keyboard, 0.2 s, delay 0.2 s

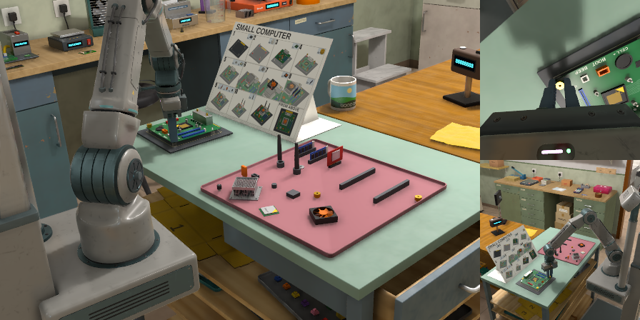R -218 589 1489, 0 100 0, -22 0 98, 13. Base. Camera 626, -2 41 91, 100 6 0

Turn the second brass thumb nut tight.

> e25 x13
